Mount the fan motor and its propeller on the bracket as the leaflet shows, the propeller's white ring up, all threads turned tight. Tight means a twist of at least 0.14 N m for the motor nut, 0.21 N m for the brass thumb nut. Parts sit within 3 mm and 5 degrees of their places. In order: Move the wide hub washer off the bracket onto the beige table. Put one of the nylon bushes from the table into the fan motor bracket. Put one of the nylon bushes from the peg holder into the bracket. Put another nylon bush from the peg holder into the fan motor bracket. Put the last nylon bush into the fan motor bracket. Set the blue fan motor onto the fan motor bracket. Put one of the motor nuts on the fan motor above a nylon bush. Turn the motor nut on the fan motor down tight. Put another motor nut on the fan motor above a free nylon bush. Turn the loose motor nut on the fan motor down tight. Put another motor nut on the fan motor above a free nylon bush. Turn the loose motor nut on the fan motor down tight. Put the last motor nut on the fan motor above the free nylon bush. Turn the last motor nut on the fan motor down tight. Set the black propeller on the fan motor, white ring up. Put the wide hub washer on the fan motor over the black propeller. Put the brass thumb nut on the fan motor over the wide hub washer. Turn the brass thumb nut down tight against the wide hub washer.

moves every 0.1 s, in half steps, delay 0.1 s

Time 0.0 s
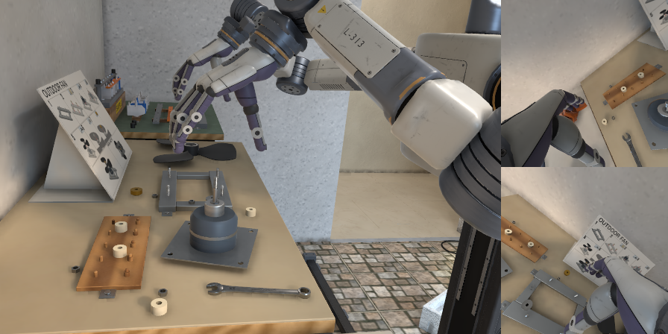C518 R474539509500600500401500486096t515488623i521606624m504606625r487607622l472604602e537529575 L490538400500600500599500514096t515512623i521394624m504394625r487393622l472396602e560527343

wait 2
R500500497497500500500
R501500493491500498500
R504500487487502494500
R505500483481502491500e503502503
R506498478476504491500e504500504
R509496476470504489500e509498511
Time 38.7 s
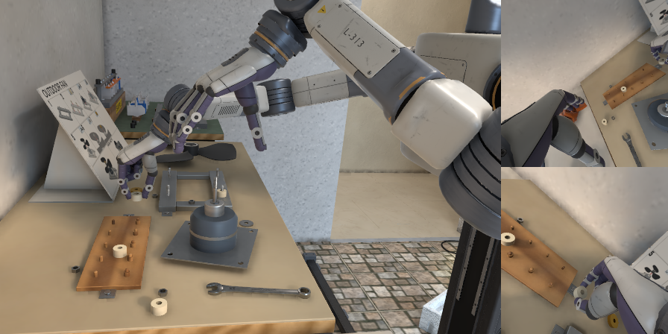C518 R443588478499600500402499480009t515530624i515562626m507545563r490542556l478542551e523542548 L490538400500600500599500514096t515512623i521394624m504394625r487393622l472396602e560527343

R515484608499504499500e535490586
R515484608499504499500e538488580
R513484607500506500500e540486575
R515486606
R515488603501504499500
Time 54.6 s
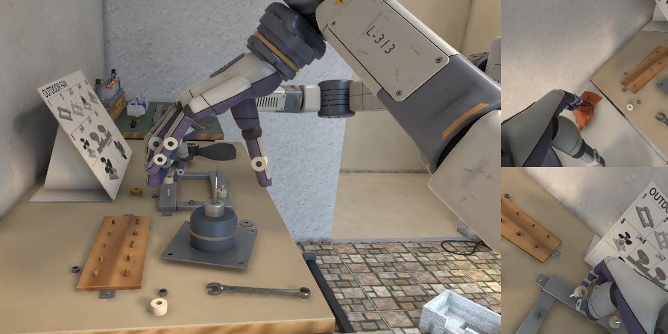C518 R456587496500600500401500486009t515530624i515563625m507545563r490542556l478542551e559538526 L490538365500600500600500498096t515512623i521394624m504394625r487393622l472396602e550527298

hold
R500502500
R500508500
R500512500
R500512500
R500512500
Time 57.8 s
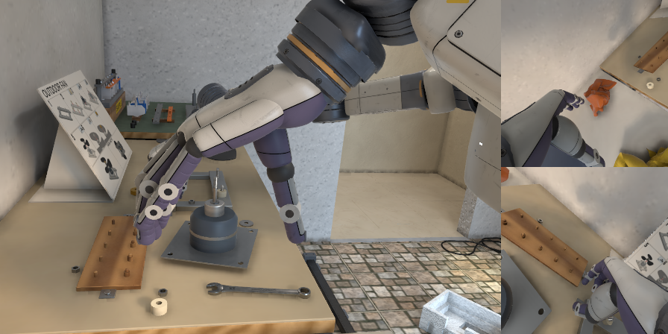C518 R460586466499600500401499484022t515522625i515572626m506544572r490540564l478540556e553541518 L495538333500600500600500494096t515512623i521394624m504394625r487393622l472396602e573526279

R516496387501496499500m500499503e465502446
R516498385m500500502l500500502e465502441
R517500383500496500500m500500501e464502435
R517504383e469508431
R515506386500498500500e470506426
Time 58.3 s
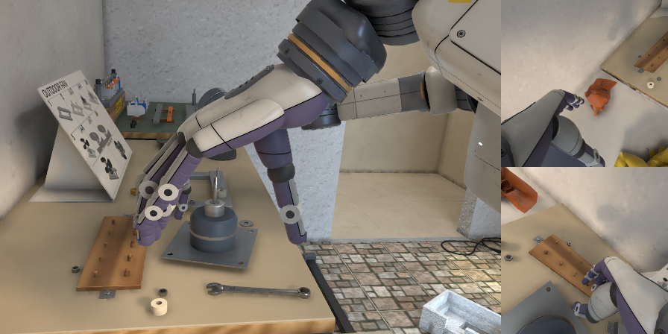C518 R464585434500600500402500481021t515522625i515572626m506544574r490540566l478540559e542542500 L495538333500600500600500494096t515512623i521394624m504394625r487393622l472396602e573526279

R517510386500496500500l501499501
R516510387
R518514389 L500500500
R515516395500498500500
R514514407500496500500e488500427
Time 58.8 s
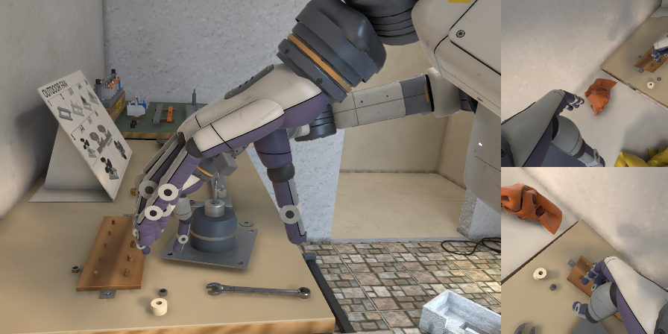C518 R468587409500600500402500479021t515522625i515572626m506544574r490540566l479539560e537544484 L495538333500600500600500494096t515512623i521394624m504394625r487393622l472396602e573526279

R511510423
R507508442
R505508459
R503504479
hold
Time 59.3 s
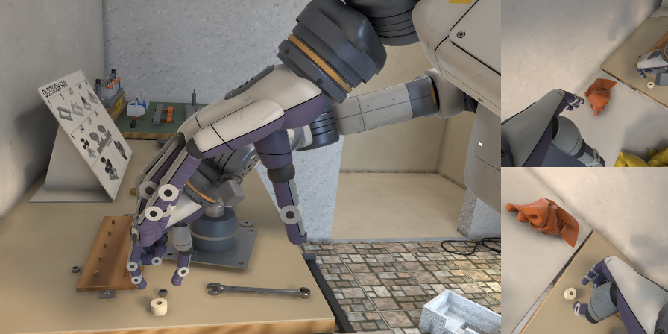C518 R470590390500600500403500477021t515522625i515572626m506544574r490540566l479539560e535545468 L495538333500600500600500494096t515512623i521394624m504394625r487393622l472396602e573526279

hold
hold
R500512500500498500500
R500526500
R500536500
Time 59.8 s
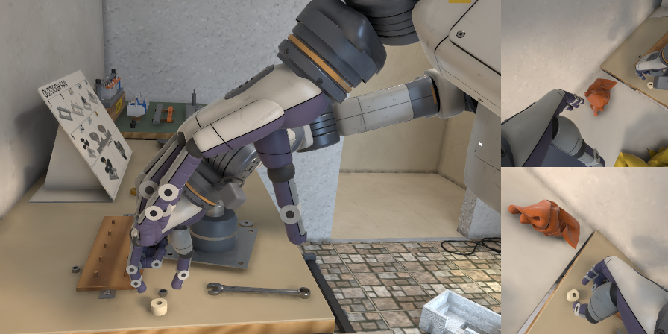C518 R470592390500600500403500477021t515522625i515572626m506544574r490540566l479539560e536546468 L495538333500600500600500494096t515512623i521394624m504394625r487393622l472396602e573526279

R500534500
R501528499
R501522499
R500512500
hold
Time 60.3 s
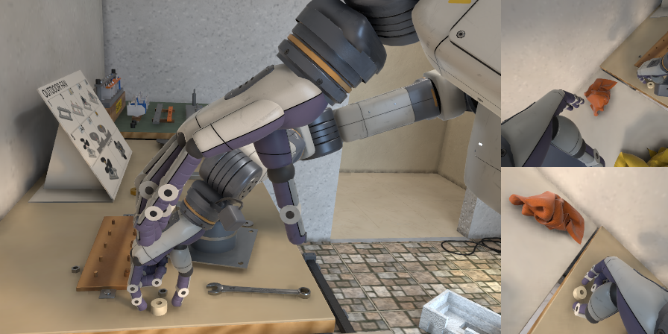C518 R470599390500600500403500476021t515522625i515572626m506544574r490540566l479539560e537549468 L495538333500600500600500494096t515512623i521394624m504394625r487393622l472396602e573526279

hold
Rt501507500i500493500
Rt500513500i500487500
Rt500513500i500486500
Rt500504499i500495499
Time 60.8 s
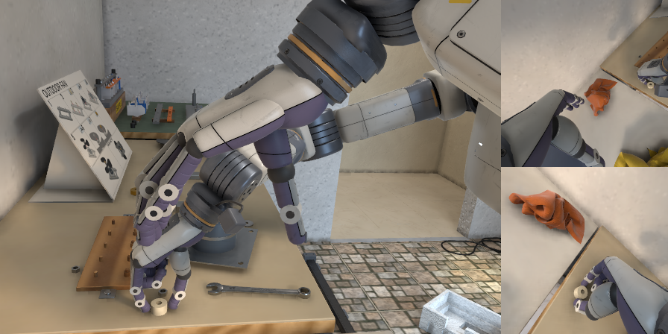C518 R470599390500600500403500476009t515530625i515564627m506544574r490540566l479539560e537549468 L495538333500600500600500494096t515512623i521394624m504394625r487393622l472396602e573526279

Rt501507498i501492497m500500498r500501498l500501498
Rt502509497i502491496m500500497r500500497l501500497
Rt502511497i502490497
Rt501511497m500500497r500500497l501500497
Rm500500497r500500497
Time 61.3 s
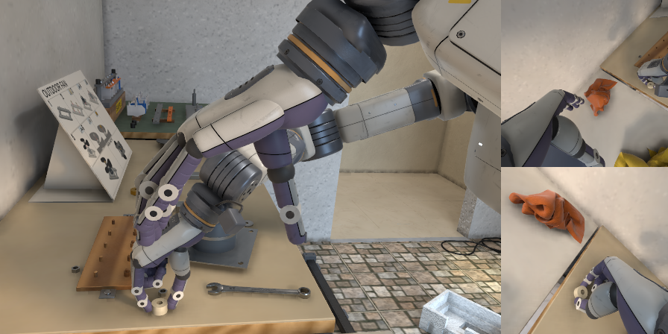C518 R470599390500600500403500476008t515530625i516563625m506544571r490540563l479539556e537549468 L495538333500600500600500494096t515512623i521394624m504394625r487393622l472396602e573526279

Rm500500497l500500498
Rm500500497r500500497l500500498
hold
R500492500m500500497r500501497l500501498
R501478501
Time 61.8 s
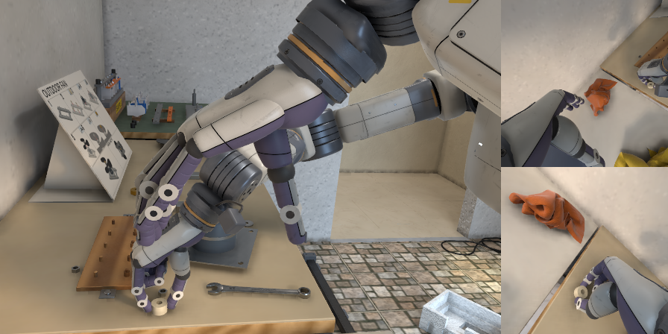C518 R470599390500600500403500476008t515531624i516563626m506544567r491540559l479539554e537549468 L495538333500600500600500494096t515512623i521394624m504394625r487393622l472396602e573526279

R501462511t502510497m500500497l500501498
R501450531m500500497r499501498
R502442554e496474558
R505436575e498470577
R507432587m500501499r500502499l500501499e504470585
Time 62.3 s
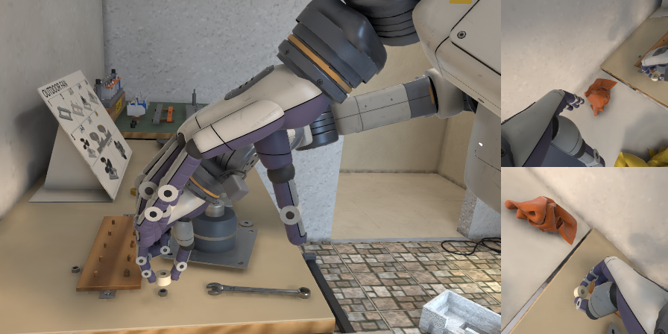C518 R471588397500600500403500476008t515531624i516563626m506544563r490541557l479541551e536546474 L495538333500600500600500494096t515512623i521394624m504394625r487393622l472396602e573526279

R507430596500502500500e508470586
R507428596e514468586
R507430596500502500500
R507430599501502499500
R509436600501502499500
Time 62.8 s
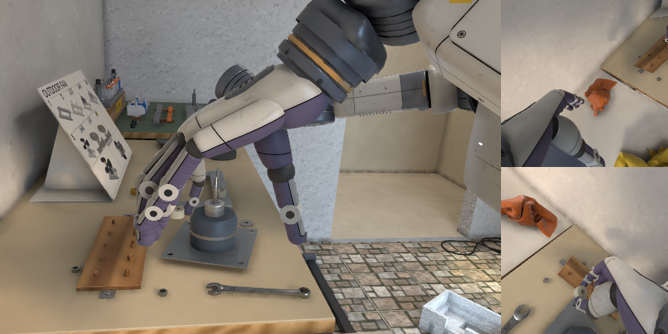C518 R473569422499600500402499478009t515531624i516563626m506545562r490543556l478542551e540537499 L495538333500600500600500494096t515512623i521394624m504394625r487393622l472396602e573526279

R509444606500504500500
R509454609
R508466613e545478579
R508478619501502499500
R508488619
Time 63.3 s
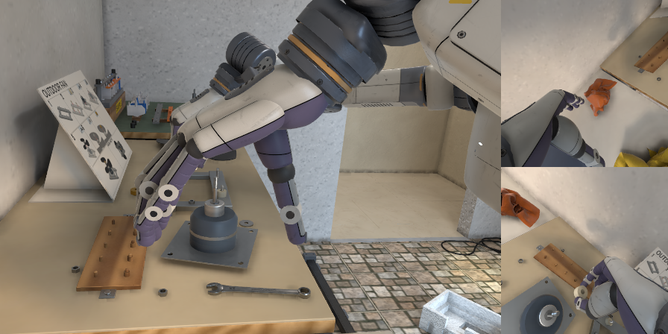C518 R476559447499600500402499480009t515531624i516563626m506545562r490543556l478542551e548533514 L495538333500600500600500494096t515512623i521394624m504394625r487393622l472396602e573526279

R510496620
R510502617499502499500
R510506620
R508514619500504500500
R508520619e567492551
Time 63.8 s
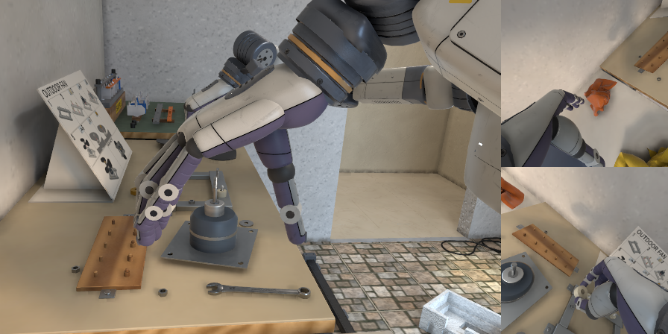C518 R478559479500600500402500482009t515531624i516563626m506545562r490543556l478542551e566531534 L495538333500600500600500494096t515512623i521394624m504394625r487393622l472396602e573526279

R508530616e561492542
R509536614500502500500e563496538
R509544611500504500500e554498530
R508546607
R508550607
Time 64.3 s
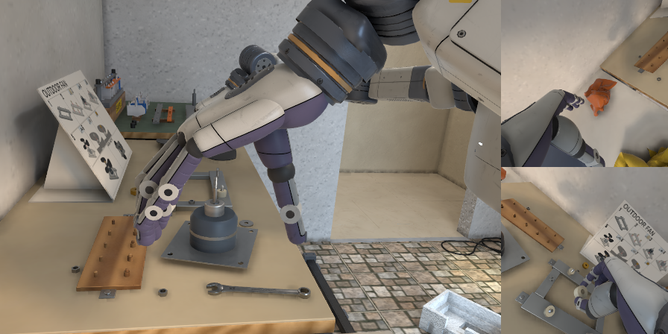C518 R481568507500600500401500484009t515531624i516563626m506545562r490543556l478542551e581530542 L495538333500600500600500494096t515512623i521394624m504394625r487393622l472396602e573526279

R508550604500502500500
R507546599
R505540583500502500500t503510498
R504530564
R504524547
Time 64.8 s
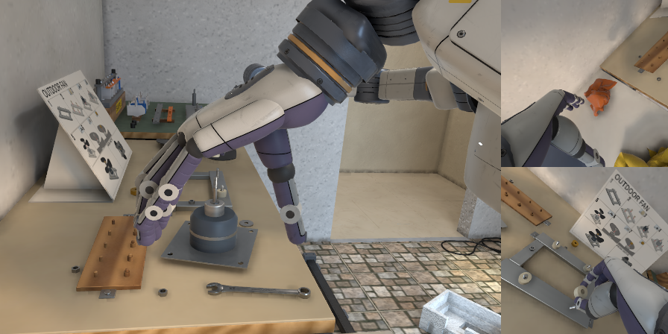C518 R483579529500600499401500485009t516531625i516563626m506545562r490543556l478542551e588531545 L495538333500600500600500494096t515512623i521394624m504394625r487393622l472396602e573526279

R501514531501502501500
R502508515
hold
hold
hold
R503514497
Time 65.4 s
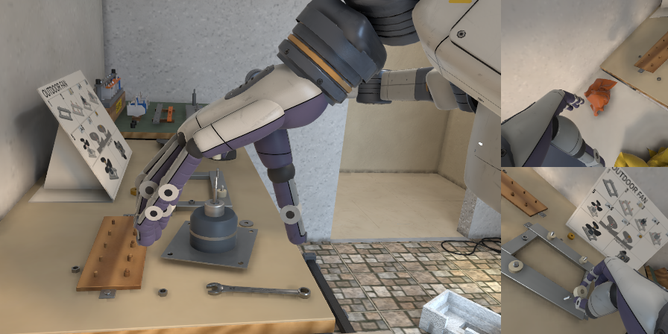C518 R483581534499600500401499486009t517531625i516563626m506545562r490543556l478542551e589531546 L495538333500600500600500494096t515512623i521394624m504394625r487393622l472396602e573526279

R506526497t500510497
R507532498
R506526500
R503516500
hold
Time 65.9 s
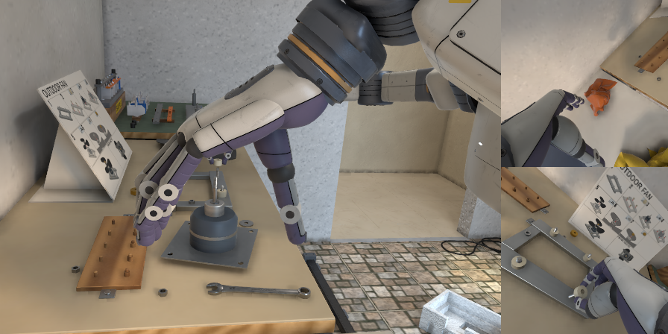C518 R484586533499600500401499486009t516531624i516563626m506545562r490543556l478542551e590532546 L495538333500600500600500494096t515512623i521394624m504394625r487393622l472396602e573526279

hold
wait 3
R500502500
R500506500
R500512500
R500514500
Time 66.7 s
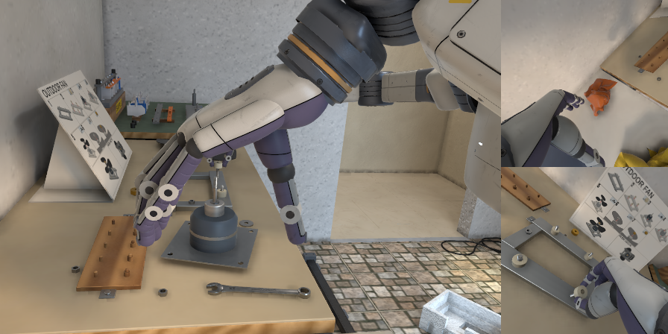C518 R484587533499600500401499486009t516531624i516563626m506545562r490543556l478542551e590532546 L495538333500600500600500494096t515512623i521394624m504394625r487393622l472396602e573526279

R500514500
R500512500
R500512500
R500512500
R500512500
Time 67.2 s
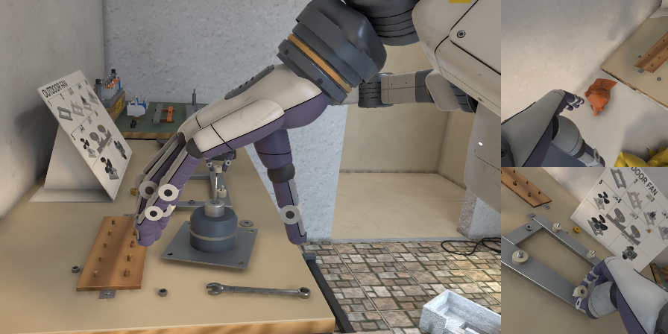C518 R484591533499600500401499486009t516531624i516563626m506545562r490543556l478542551e590533545 L495538333500600500600500494096t515512623i521394624m504394625r487393622l472396602e573526279

R500512500
R500512500
R500512500
R500512500
R500512500
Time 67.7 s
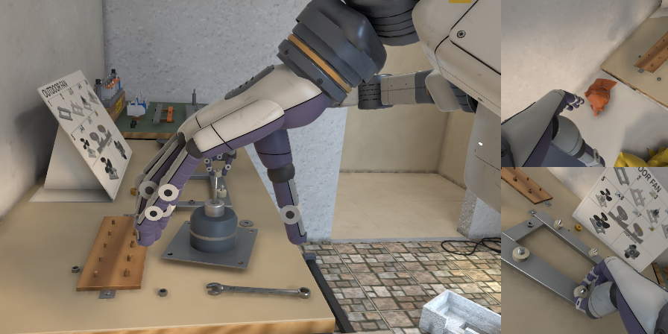C518 R484594533499600500401499486009t516531624i516563626m506545562r490543556l478542551e589535545 L495538333500600500600500494096t515512623i521394624m504394625r487393622l472396602e573526279

R500510500
hold
hold
R500502500500500497500t501507498i501493498
Rt500502499i500498499
Rt500499500i500501500
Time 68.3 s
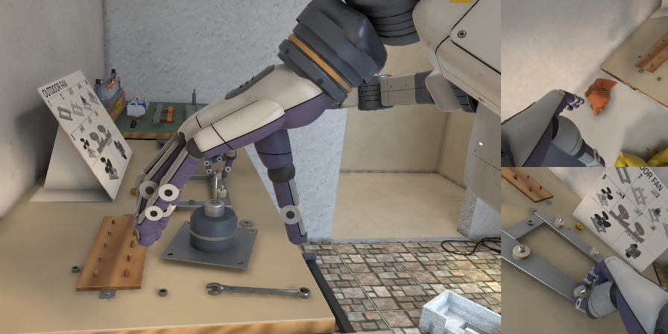C518 R484595533500600500401499486009t516531624i516563626m506545562r490543556l478542551e589535545 L495538333500600500600500494096t515512623i521394624m504394625r487393622l472396602e573526279

Rt500497500i500503500
Rt500495500i500505500
Rt500492500i500508500m500499505r500498504l500499503
Rt500494500i500509500m500498507r500499504
Rt500497500i499507500m500499508r500498507l501498506
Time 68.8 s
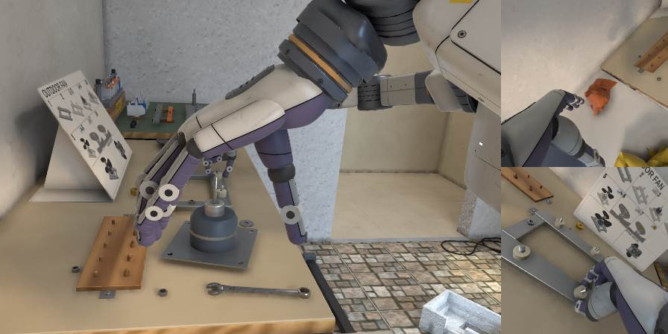C518 R484595533500600500401500486018t515524624i516569625m506544565r490542558l478541552e589535545 L495538333500600500600500494096t515512623i521394624m504394625r487393622l472396602e573526279

R500498500i499501500m500500507l500499503
R500486500m500500505r500500504
R500472494t500493500i500505500r500500502l500500502
R500458479t500490500i500508500m500500502r500500502
R501456457499500501500e502482504
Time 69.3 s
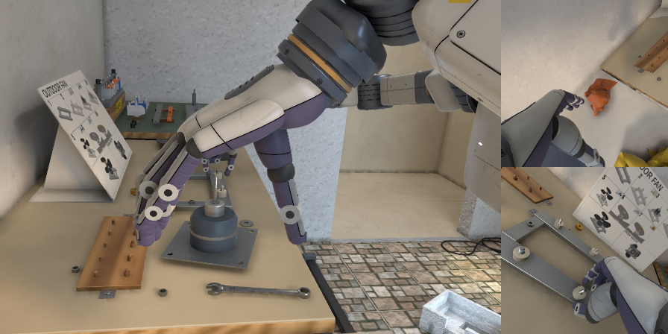C518 R484592532500600500401500486025t515519624i515575625m506543573r490541564l478540557e589534545 L495538333500600500600500494096t515512623i521394624m504394625r487393622l472396602e573526279

R504458430496500499500r500500502l500500502
R504464409493502499500
R505466396493502499500
R506466392493502499500l501500501
R505464388491502498500
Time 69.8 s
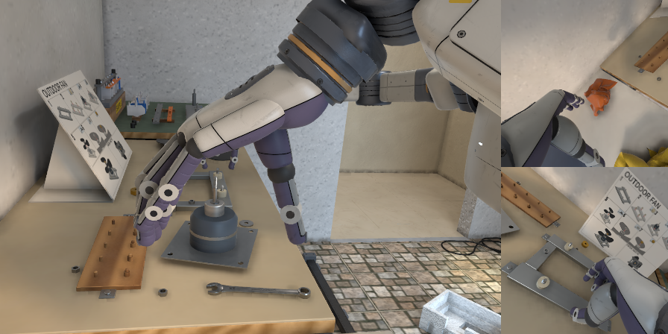C518 R485582513500600496401500487035t515512624i515581625m506544574r490541566l478539559e587532544 L495538333500600500600500494096t515512623i521394624m504394625r487393622l472396602e573526279

R505466391491502498500
R505466391491502498500
R506466389491502498500e455502478
R506464389492500500500
R506464389493500499500
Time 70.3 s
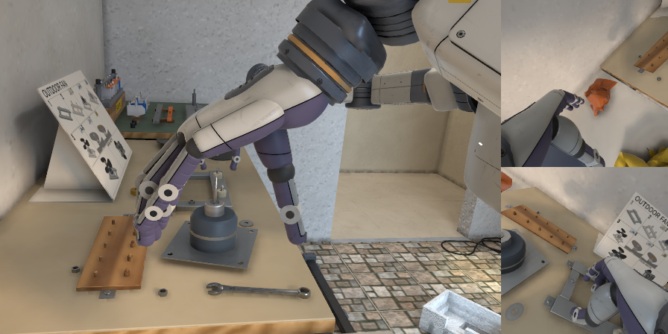C518 R486574485502599489401500489035t515512624i515581625m506544574r490541566l479539560e577534540 L495538333500600500600500494096t515512623i521394624m504394625r487393622l472396602e573526279

R506466389491502498500
R503466389491502498500
R505468394493502499500
R504468398493502499500
R504472409493502499500
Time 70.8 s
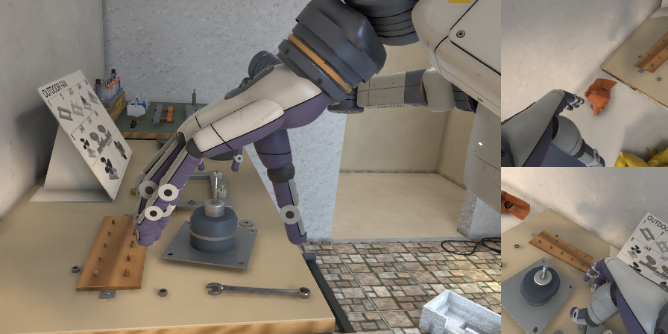C518 R487566460502599483400501490035t515512624i515581625m506544574r490541566l479539560e565536532 L495538333500600500600500494096t515512623i521394624m504394625r487393622l472396602e573526279

R504476425493500499500e459496462
R503482446
R502488462497500500500
R500492479
hold
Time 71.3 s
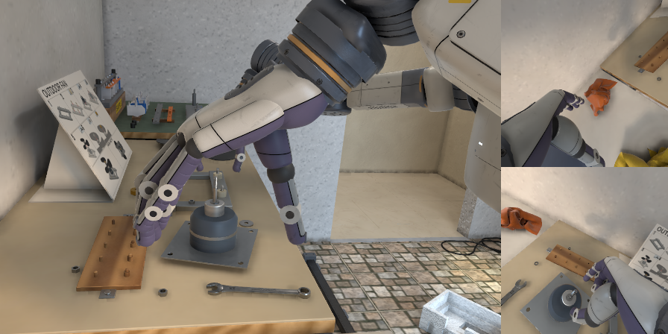C518 R488560442502598479400500491035t515512624i515581625m506544574r490541566l479539560e555536522 L495538333500600500600500494096t515512623i521394624m504394625r487393622l472396602e573526279

hold
hold
R500518500
R499538499
R499560499
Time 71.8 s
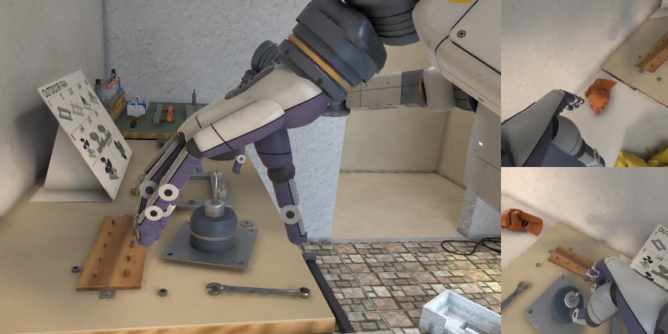C518 R488562442502598478400501491035t515512624i515581625m506544574r490541566l479539560e555536522 L495538333500600500600500494096t515512623i521394624m504394625r487393622l472396602e573526279

R497568500
R500570500
R500562500
R500548500
R500534500
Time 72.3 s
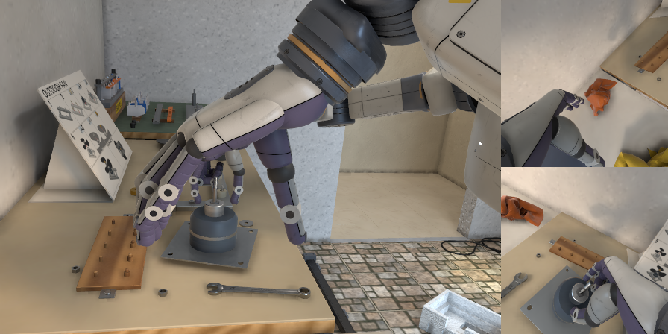C518 R488578442503598478400501491035t515512624i515581625m506544574r490541566l479539560e558545522 L495538333500600500600500494096t515512623i521394624m504394625r487393622l472396602e573526279

hold
R501506499
hold
Rt500505500i500495500
hold
Rt500501500i500495500
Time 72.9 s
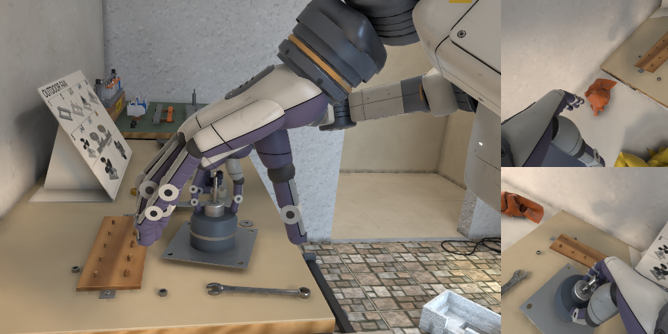C518 R488581442502598478400500491034t515513624i515579625m506544574r490541566l479539560e559546522 L495538333500600500600500494096t515512623i521394624m504394625r487393622l472396602e573526279

Ri500495500
Rt500498500i500495500
Ri500495500
Ri500495500
R500500500t501521497i502481496m500500498r500500498l500500499
Rt503541488i506463485m500500497r500500497l500500497
Rt506553476i509451472m500500497
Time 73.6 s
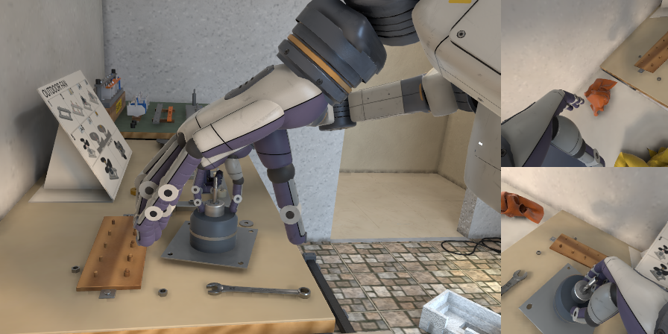C518 R487581442502598478400500491020t516521624i515570625m506543573r490541565l479539559e559546522 L495538333500600500600500494096t515512623i521394624m504394625r487393622l472396602e573526279

Rt505545478i509454473m500500497r500500497
Rt506548476i511451471m500500497r500500497l501501498
Rt505546477m500500497l501501498 L500500500
Ri510448470m500500497r500500497l501501498
Rm500500497r500500497l500500498
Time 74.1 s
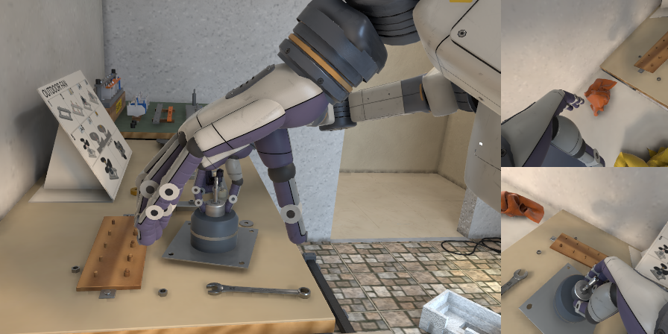C518 R488581442502598478400501491016t516526623i514571624m507544569r490541561l479540556e559546522 L495538333500600500600500494096t515512623i521394624m504394625r487393622l472396602e573526279

hold
Rm500500497r500501497l500500498
hold
hold
Rm500501498r499501498l500501498
R497500500499500501500
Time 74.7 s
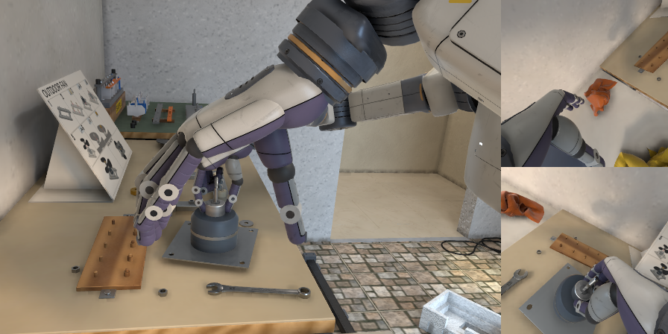C518 R488581442503598478400501491016t515526623i515571624m507544564r490542557l479541552e559546522 L495538333500600500600500494096t515512623i521394624m504394625r487393622l472396602e573526279

hold
hold
R497488500
R496476502
R493462510e496476507
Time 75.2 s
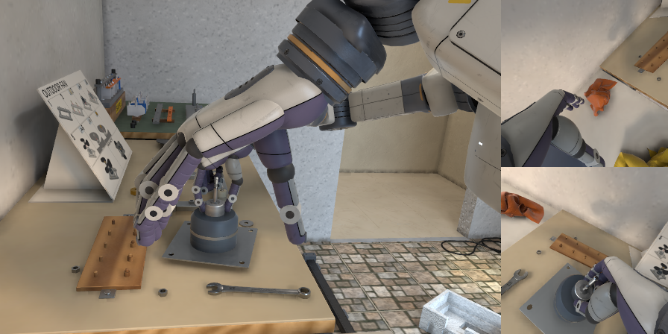C518 R488581442503598478400501491017t515527623i515572625m507545563r490542556l478541551e559546522 L495538333500600500600500494096t515512623i521394624m504394625r487393622l472396602e573526279

R491448522
R488444540500496503500
R484440556499492501500
R476442573500490500500
R473446583500490500500
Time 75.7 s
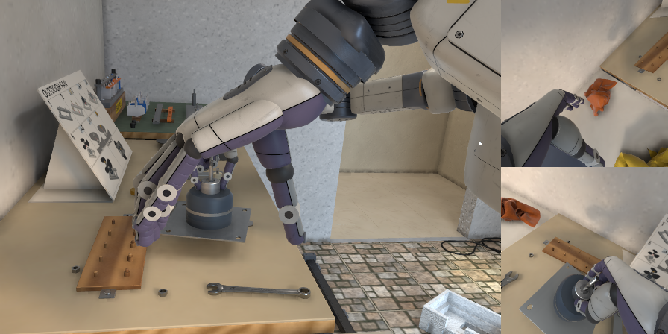C518 R485571450503597478401501488016t514528623i515573625m507545563r490542556l478541551e560540526 L495538333500600500600500494096t515512623i521394624m504394625r487393622l472396602e573526279

R470454592501490501500
R469458596500488503500
R468466601500488503500t508542478i511446469r500501500
R467476605499488501500
R468488606500488500500
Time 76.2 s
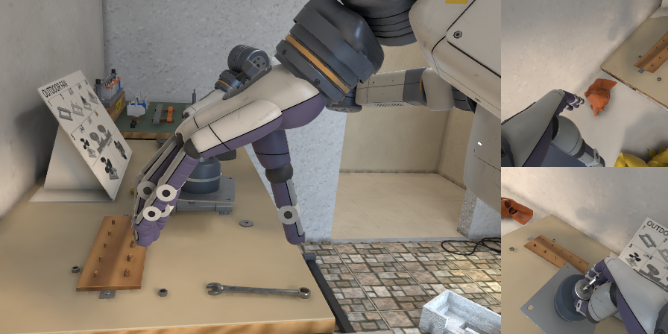C518 R477563474505598479402500478016t515528623i515573625m507545563r490542556l478541551e566535533 L495538333500600500600500494096t515512623i521394624m504394625r487393622l472396602e573526279

R467494605501488501500
R469498599501488501500e499492501
R470498592501490501500e494492497
R474500585501490501500e490494493
R478500572500492503500e484494491
